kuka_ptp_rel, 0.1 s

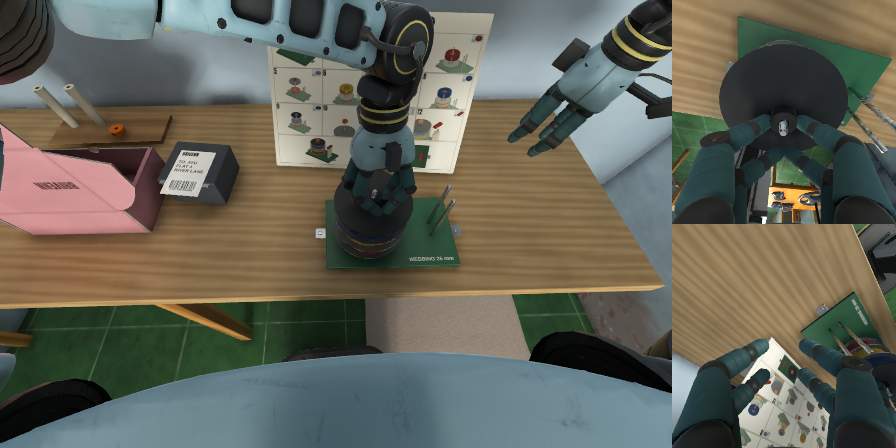R joints 65 78 -43 111 -84 102 77, 433 -352 995, 13 13 -98, -70 71 0, 30, tips 19 -23 131, 19 23 131, -19 23 131, -19 -24 131. L joints 129 -9 -124 82 -26 68 -20, 362 -98 939, -24 -4 -97, 15 -99 1, 22, tips 18 18 131, 19 -19 131, -19 -8 128, -19 8 128. Torso joints 621. Base. Camera 119 -8 1304, 49 -4 -87, -9 -100 0

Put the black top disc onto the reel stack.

R: GRIP(30.6)
L: GRIP(25.5)
L: SET_thumb({thumb_x 0.0, thumb_y 2.7, thumb_z 0.1})
L: SET_index({index_x 0.0, index_y -2.0, index_z 0.0})
L: SET_middle({middle_x 0.0, middle_y -2.5, middle_z 0.0})
L: SET_ring({ring_x 0.0, ring_y 2.5, ring_z 0.0})
